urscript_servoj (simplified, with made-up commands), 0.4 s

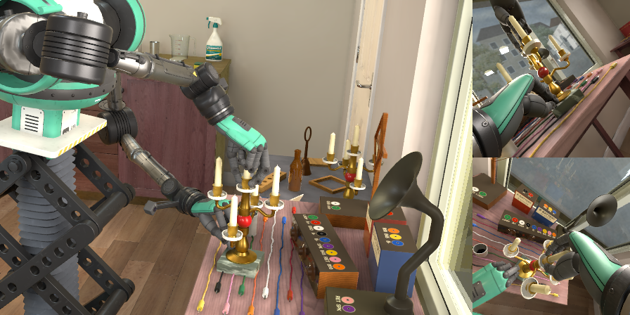R joints 109 47 -113 123 51 -69 89, 479 -112 272, 0 0 -100, 100 -4 0, 13, tips 14 33 124, 24 61 125, 6 60 125, -10 42 57, -22 41 52. L joints 2 13 -42 92 53 11 -46, 451 -79 102, 63 -44 -64, -53 36 -77, 0, tips 13 -46 122, 23 -48 125, 5 -51 126, -10 -43 56, -22 -41 51. Torso joints 246. Base. Camera 657 -1238 703, -17 93 -32, 98 20 6
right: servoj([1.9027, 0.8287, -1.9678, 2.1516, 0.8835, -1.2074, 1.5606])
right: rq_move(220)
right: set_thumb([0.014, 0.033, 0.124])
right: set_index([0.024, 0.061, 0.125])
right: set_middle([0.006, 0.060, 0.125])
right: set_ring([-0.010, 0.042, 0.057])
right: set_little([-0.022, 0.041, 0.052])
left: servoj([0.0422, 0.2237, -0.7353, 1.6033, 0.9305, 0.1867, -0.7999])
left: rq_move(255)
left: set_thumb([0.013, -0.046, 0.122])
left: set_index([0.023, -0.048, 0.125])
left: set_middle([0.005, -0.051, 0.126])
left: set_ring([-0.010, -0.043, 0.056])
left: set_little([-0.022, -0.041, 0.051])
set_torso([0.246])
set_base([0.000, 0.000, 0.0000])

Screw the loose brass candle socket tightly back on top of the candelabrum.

right: servoj([1.8169, 0.5531, -1.8614, 1.9475, 1.0754, -1.7233, 2.2320])
right: rq_move(255)
right: set_thumb([0.016, 0.045, 0.120])
right: set_index([0.023, 0.056, 0.123])
right: set_middle([0.006, 0.054, 0.123])
right: set_ring([-0.011, 0.042, 0.056])
right: set_little([-0.022, 0.042, 0.051])
left: servoj([0.0444, 0.2224, -0.7369, 1.5989, 0.9303, 0.1882, -0.7996])
left: set_thumb([0.017, -0.055, 0.119])
left: set_index([0.022, -0.044, 0.123])
left: set_middle([0.005, -0.045, 0.122])
left: set_little([-0.022, -0.042, 0.051])
